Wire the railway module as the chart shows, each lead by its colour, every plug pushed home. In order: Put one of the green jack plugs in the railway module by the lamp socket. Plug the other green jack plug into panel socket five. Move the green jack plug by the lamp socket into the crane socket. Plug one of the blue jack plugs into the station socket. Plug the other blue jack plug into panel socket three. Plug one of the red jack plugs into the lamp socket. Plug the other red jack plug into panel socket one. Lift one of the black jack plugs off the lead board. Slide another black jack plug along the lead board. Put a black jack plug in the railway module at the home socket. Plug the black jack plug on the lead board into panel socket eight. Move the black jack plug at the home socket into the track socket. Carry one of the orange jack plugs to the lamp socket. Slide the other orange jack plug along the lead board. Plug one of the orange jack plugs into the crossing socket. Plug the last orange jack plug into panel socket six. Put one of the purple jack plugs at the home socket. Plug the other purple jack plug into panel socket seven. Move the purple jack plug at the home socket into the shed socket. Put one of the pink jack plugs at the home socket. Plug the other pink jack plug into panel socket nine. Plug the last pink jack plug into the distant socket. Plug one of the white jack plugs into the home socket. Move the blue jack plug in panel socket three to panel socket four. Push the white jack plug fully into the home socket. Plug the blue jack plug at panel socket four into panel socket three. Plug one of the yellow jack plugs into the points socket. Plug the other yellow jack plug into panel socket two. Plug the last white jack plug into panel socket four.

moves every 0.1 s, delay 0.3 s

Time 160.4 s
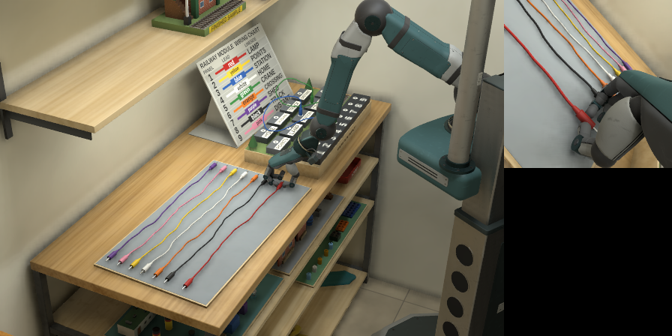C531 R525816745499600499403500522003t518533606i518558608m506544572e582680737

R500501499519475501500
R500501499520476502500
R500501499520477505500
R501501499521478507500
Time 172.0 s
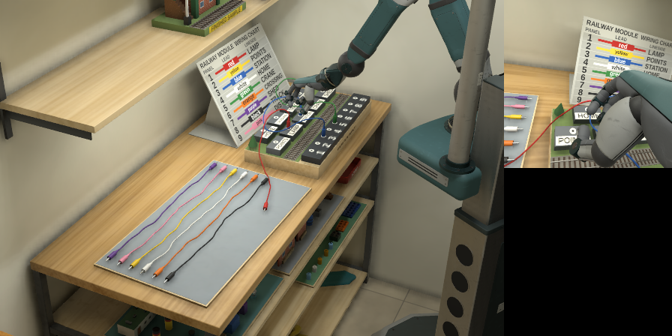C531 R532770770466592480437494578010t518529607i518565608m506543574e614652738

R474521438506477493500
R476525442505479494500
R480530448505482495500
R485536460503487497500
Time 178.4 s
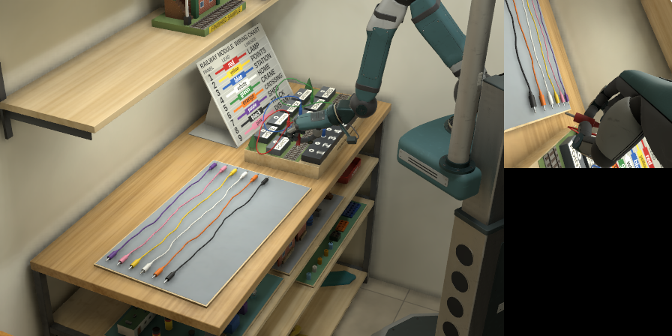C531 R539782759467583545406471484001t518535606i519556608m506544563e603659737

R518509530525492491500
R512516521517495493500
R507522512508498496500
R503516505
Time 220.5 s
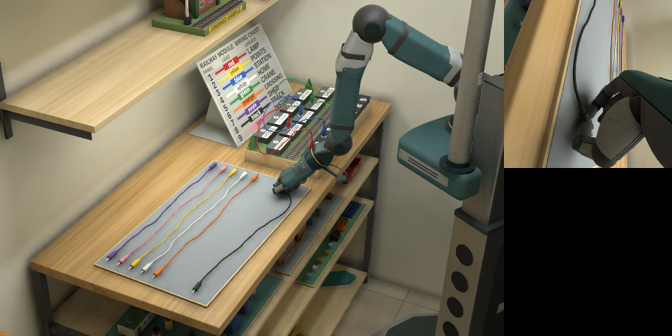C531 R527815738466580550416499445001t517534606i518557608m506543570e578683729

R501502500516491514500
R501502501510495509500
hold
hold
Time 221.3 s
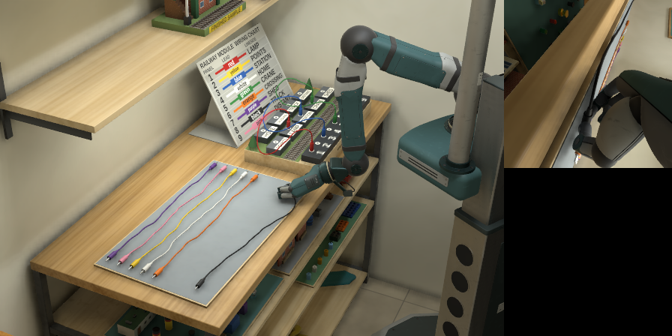C531 R526814738440551561429500430002t517534606i518557608m506543570e572695728

R500476505495504500500t500504498i500497499m500500497
R498472513487509500500t500503498m500500497
R497469520480515499500
R496467524476518500500
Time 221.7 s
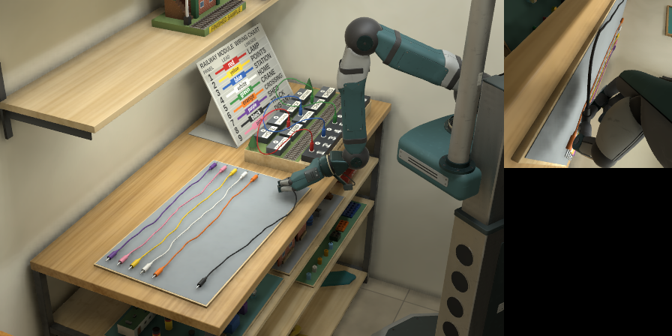C531 R526806739441553561427498431001t517534606i518557608m506544567e576687728

R497468525475519500500
R496469525475519501500
R496469525476519501500
R497470526476520502500
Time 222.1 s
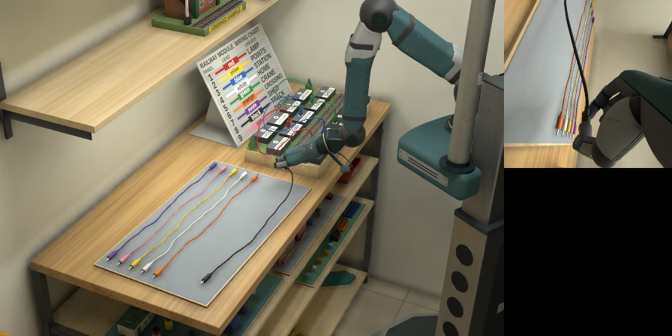C531 R525794747455572553413480454001t517534606i518557608m506544565e587672733

R497470527476520502500
R498472527477520503500
R499475528478520504500
R500483531478521504500
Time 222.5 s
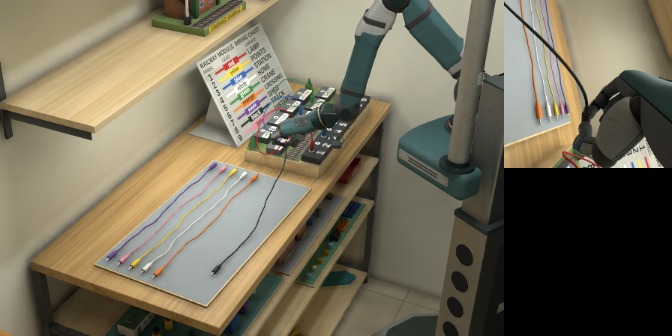C531 R524780758467588534406466494001t517534606i518557608m506544565e599661736

R500491535478522504500
R499497538479522505500
R499499538480522506500t501503498i501496498
R500500539480522506500t501504498m500501499
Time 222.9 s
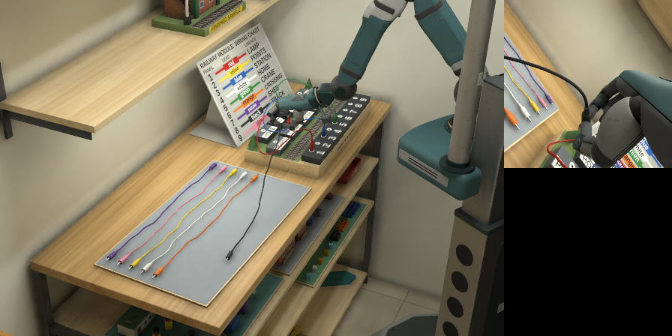C531 R524775768468593516411465529001t517534606i518557608m506544565e605657740

R500500539480522506500t501505497i501495497m500501498
R499501539480522507500i501494497
R499501539481522508500t501506497
R500501539481522508500t501507497i501493497m500500499
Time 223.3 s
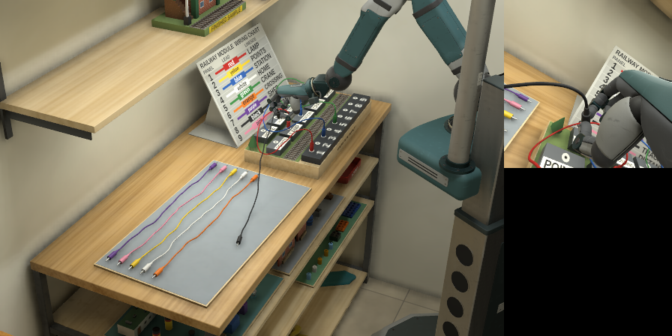C531 R523775783463593499429472565002t518534606i519557608m506545564e606659746

R500502538481522508500
R500508536482521508500
R500514533485519508500
R501521523490513506500
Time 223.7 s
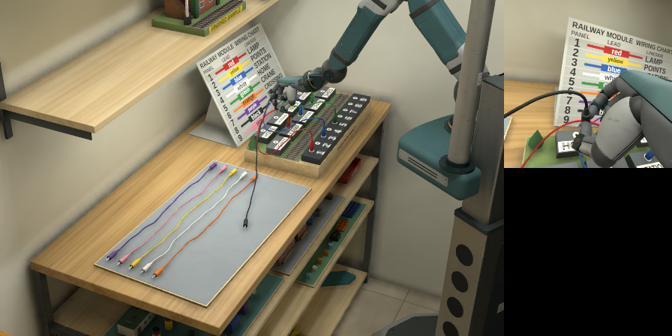C531 R522775798450586487456488589002t518534606i518557608m506545563e605662753

R501526512495507503500t500506497i501495497
R501528505t500505497
R501528502t500503498i500497498
R501518501m500500501
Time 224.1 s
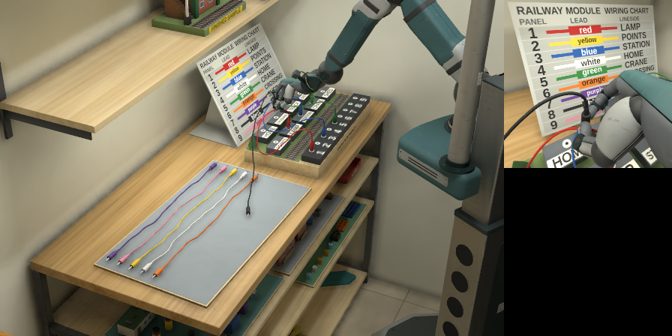C531 R521783807440579485475500597002t518534606i518557608m506545563e601669759

Ri501495498
Rm500500502
hold
hold
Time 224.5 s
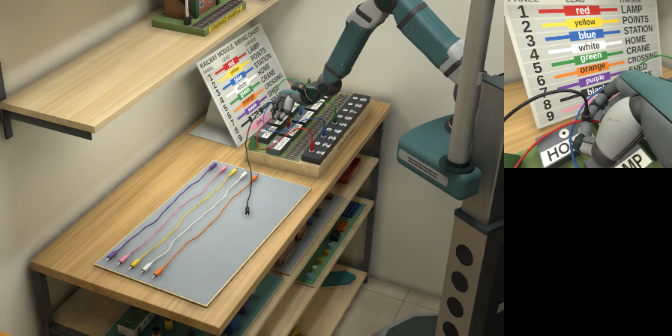C531 R521790807440579485475500597002t517534606i518557608m506545564e597674762

hold
hold
R493503498501498501500
R485506495503497502500
R481508494504496503500
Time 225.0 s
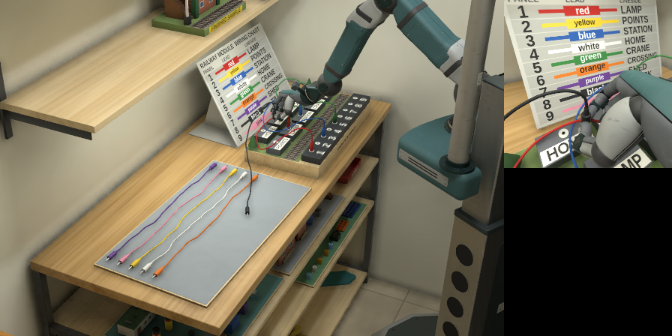C531 R521790807440579485475500597002t517534606i519557608m506545565e597674762

R481507494504496503500
R487507496
R493507498501499501500
R498507499
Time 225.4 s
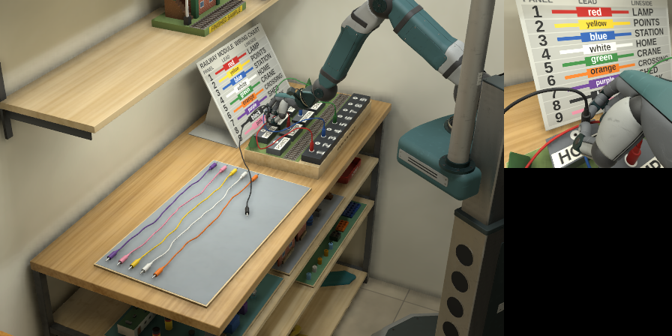C531 R514793805439578485471495595002t517534606i519557608m506545565e593679762

R500506499
R500505500
R500504500
hold
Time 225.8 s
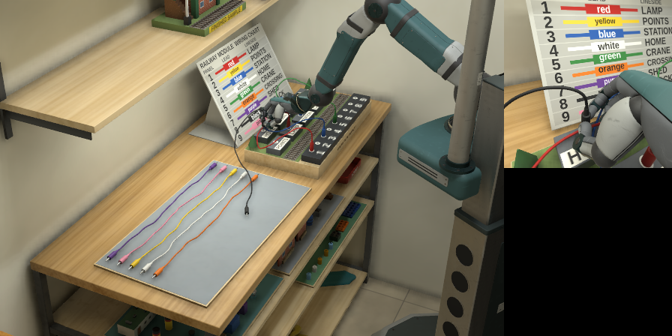C531 R513796805438577485470494595002t517534606i519557608m506545565e591682763

hold
R500501500
hold
Rt501505498i501494497
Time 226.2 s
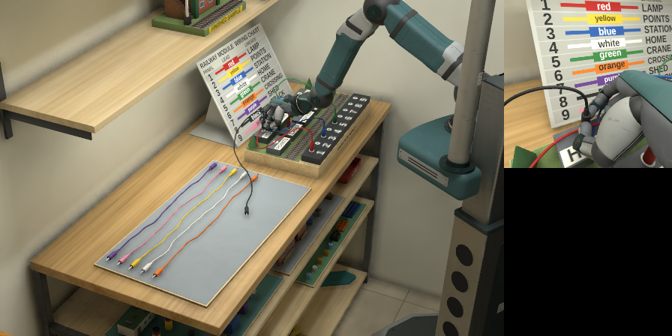C531 R513797805438577486470493595002t517534606i519557608m506545565e591683763

Rt501510495i502490494
Rt502515492i503485491
Rt502518489i503483488m500500499
R500501500t503520488i504481487
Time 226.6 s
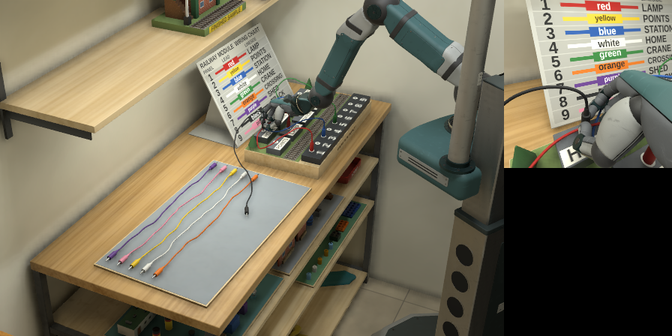C531 R513797805438577486470494595002t518534606i519556608m506545565e591683763

R500503500m500500498
R500506500t502518489i503482488
R500508499t502520488i504481487
R500510499
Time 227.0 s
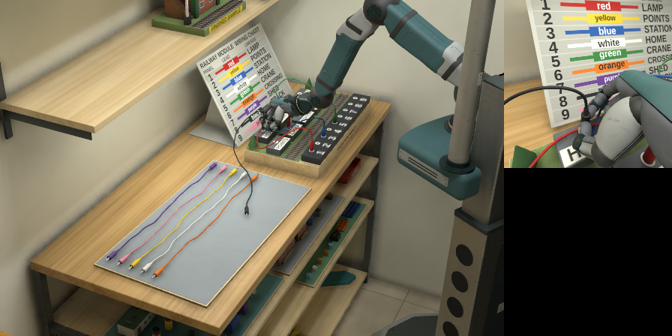C531 R513797805438577486470493595001t518534606i519556608m506545564e591683763

R500508499
R500508499
R500506499
R500504499
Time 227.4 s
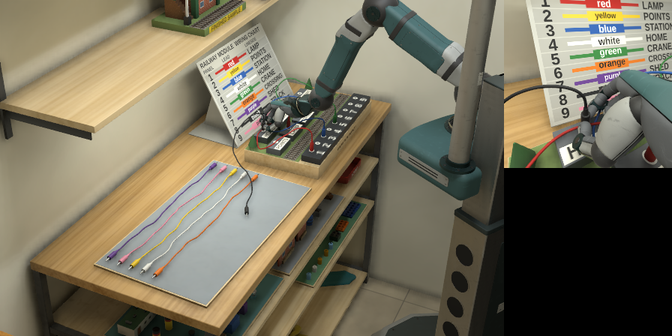C531 R513798805438577486470493595001t518534606i519556608m506545563e590684763

hold
hold
R500503499t502518489i504483488m500500501
R500502499t501509496i502493494m500499505
R500501499t500499500i500504499m500499509
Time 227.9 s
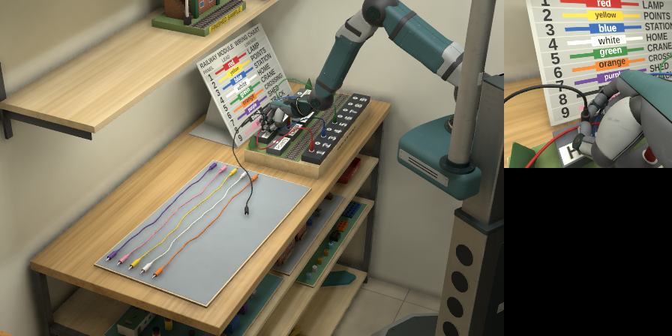C531 R513799805438577486470493595001t518534606i519556608m506545563e590684763

R501499500t500494502i499509500m500500506
R504493501t499493500i498509500m500500506
R509488503500501500500t499495500m500500505
R513482504500502500500i499501500
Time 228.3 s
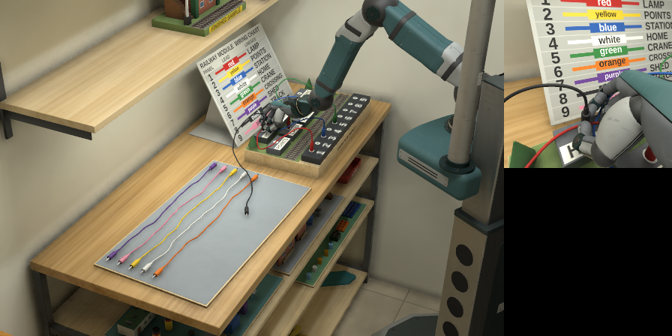C531 R513799805438577485470494595004t518533607i519560607m506544570e590684763

R515477505500502500500t500501500m500500501
R519469507500503500500t500501500i500499500
R523461506500503500500
R521454500501501499500
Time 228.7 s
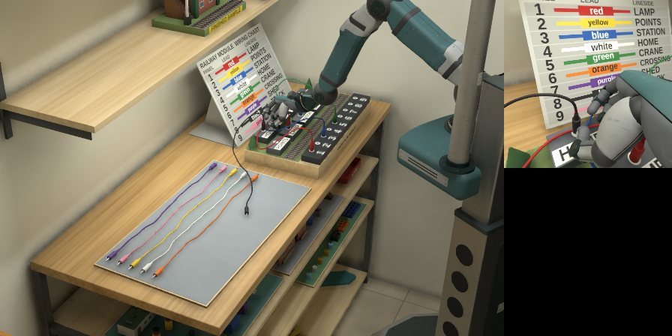C531 R517792806438577487472493596011t517528607i517566608m506544575e595677762

R515452490502498496500
R502458471503491493500
R490468453505484491500
R482482442506480489500
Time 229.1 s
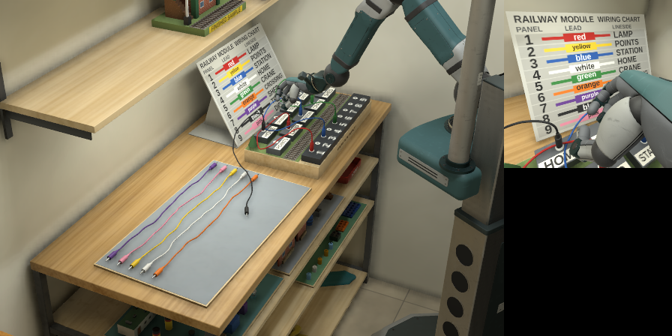C531 R526772805440579489472492596010t517529607i517565608m506544574e606663756

R478494438506478489500
R477504436506477489500
R477509435507477490500
R478513434507476491500
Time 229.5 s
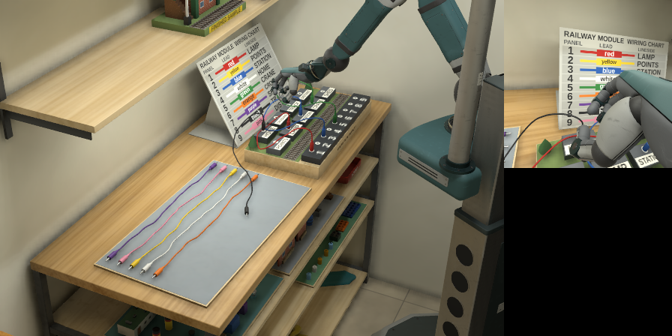C531 R521766785455588482449491585010t517529607i517565608m506544574e611655745

R478516435507476491500
R478518435507476491500
R478518435508476492500
R478518434508476493500
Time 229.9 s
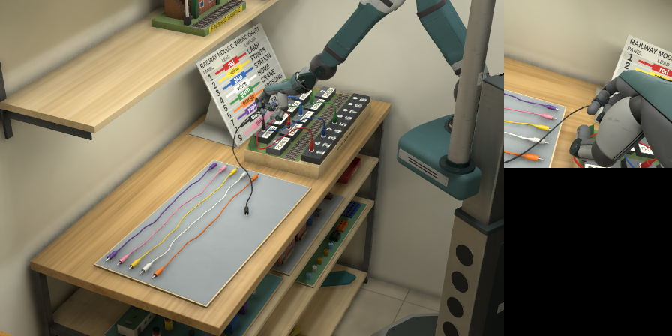C531 R513771760474595480423492563010t517529607i517565608m506544574e605657737

R479519435508476493500
R480524438507478494500
R483530444506481495500
R488536457504486497500
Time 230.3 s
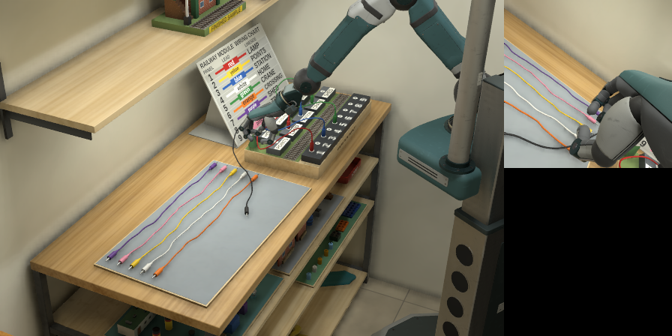C531 R505778735491599486406496533010t517529607i517565608m506544574e596662729

R493540470502491499500
R497542480501495500500
R499541485500497500500
R500526491
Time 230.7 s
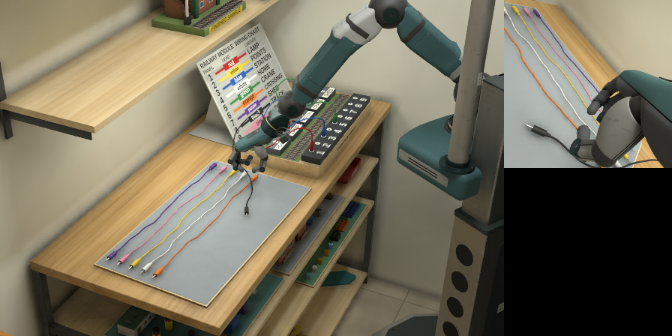C531 R500792718499600491401500512010t517529607i517565608m506544574e586672723

R501511497
hold
R500500500
R499501499
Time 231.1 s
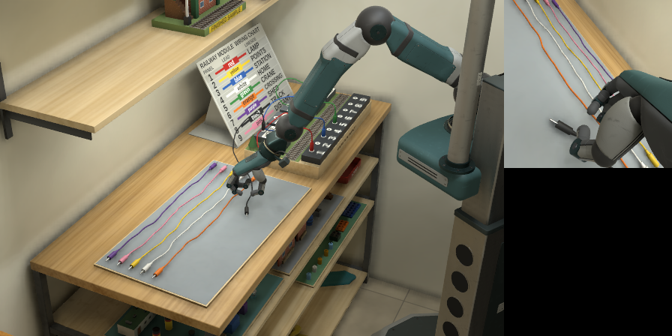C531 R500803714500600492400500509010t517529607i517565608m506544574e580680721

R500511497501499500500
R500520496501497500500
R500524496
R500521497501498500500
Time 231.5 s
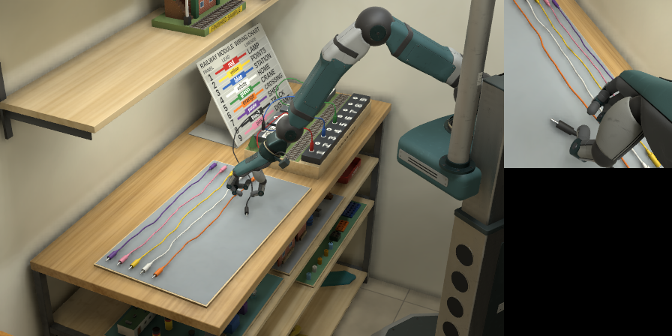C531 R500805714500600492400500509010t517529607i517565608m506544574e580681720

R501517499
R500512500
R500507500
hold
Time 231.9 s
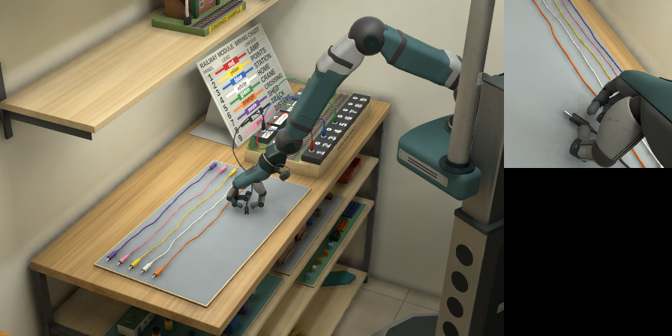C531 R500814713500600493400501506010t517529607i517565608m506544574e576687720

hold
hold
Rt500504500i500495500
hold
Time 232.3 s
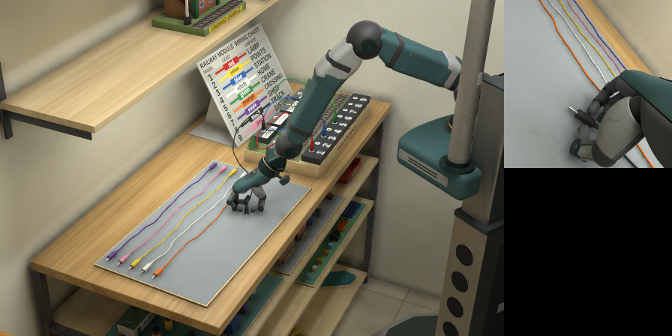C531 R500816713500600493400500506010t517529607i517565608m506544574e575689720

Ri500495500
Rt500502500i500495500
Rt500502500i500495500
Rt500498500i501495500
Rt500499499i500499499
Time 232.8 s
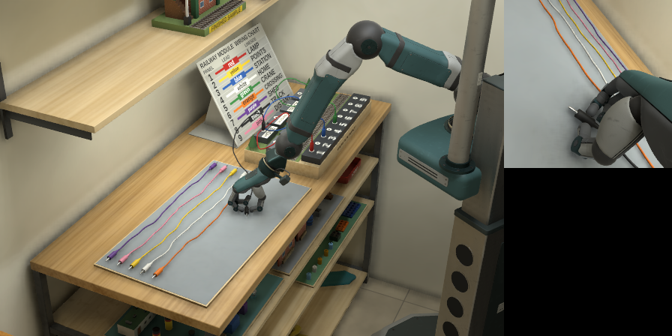C531 R500816713500600493400500506004t517533607i518560608m506543574e575689720

Rm500500498
R501500500496506501500t500503499i500499499m500500497
R501501500488516502500
R501501501483522504500m500500498
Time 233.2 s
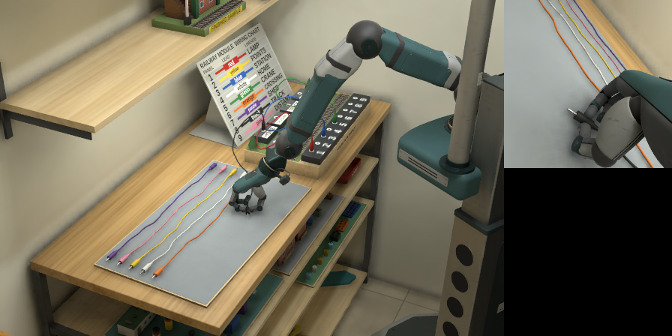C531 R500816713500600493400500506003t517532606i518557608m506544574e575689720

R501502501481524505500
R501502500480524507500t501501500
R501502500479523509500t501500500
R502502500479521512500
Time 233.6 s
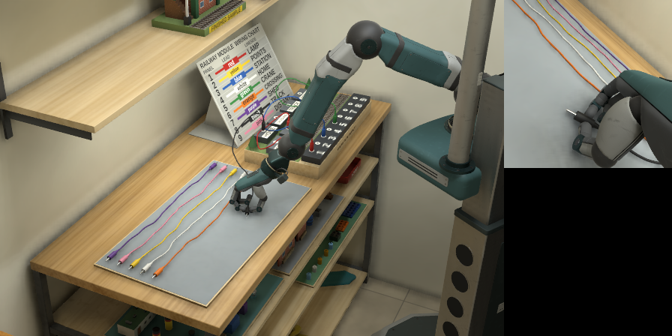C531 R500816712492597477404499528002t517534606i518557608m506544571e575689721

R501503500479519514500
R501503500480516515500
R501503500482513515500
R501502500487509511500
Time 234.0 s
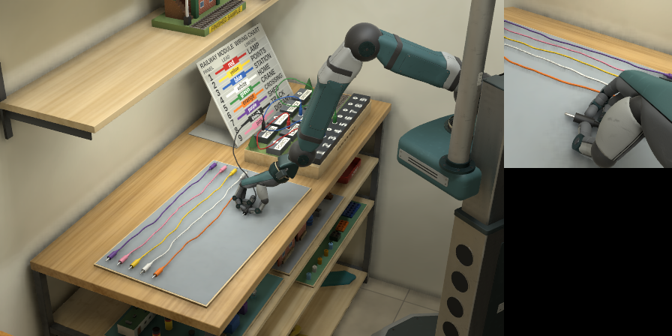C531 R499816711468584455418500557002t518534606i518557608m506544571e573693721

R501502500493504505500
R500502500498501502500
hold
hold
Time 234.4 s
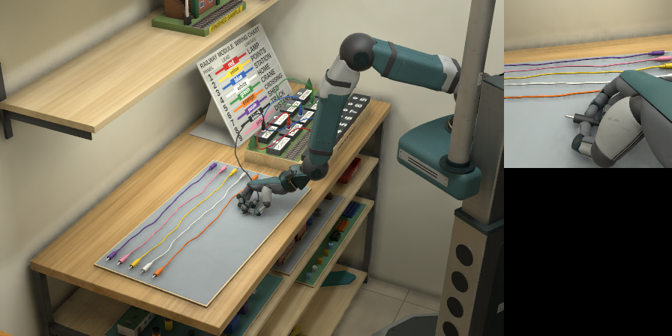C531 R499815711447565446429500570002t518534606i518557608m506544570e571698721

hold
R500494500t500503499i501496499
R500486500t500505498i501494498m500500498
R501480501501500500500t500506497i501494497m500500497
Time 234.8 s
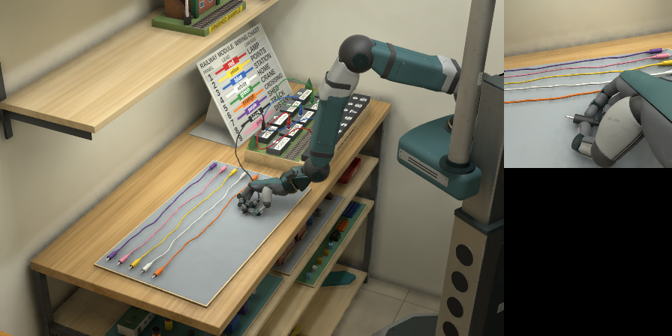C531 R499815711446564445429500570002t518534606i518557608m506544570e571699721

R504477505504499500500t500504498i500496498m500500497
R511471519512496500500m500500497
R520466533521494500500m500500497
R526464541526493499500i501496498
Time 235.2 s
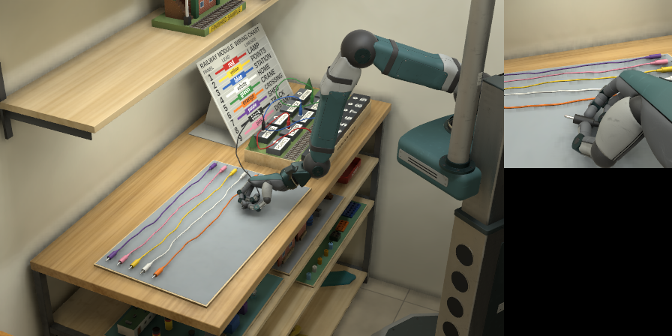C531 R499809711446565446429499570001t518534606i519556608m506544568e574692722

R527465542527492499500t500504498m500501498
R526465543527492498500t500505498i501495497m500501498
R526465543527493497500t500506497i501494496
R527465543527493496500i501493496
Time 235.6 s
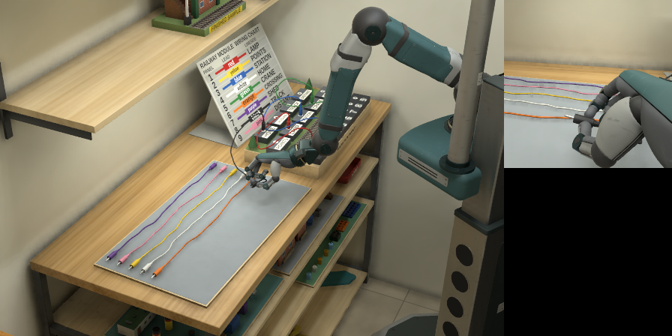C531 R508796725451579463423480561001t518534606i519556608m506544565e583676729

R527466543527493495500i501494497
R527468544526494494500t501507497
R528471546525495493500
R529476548524496493500
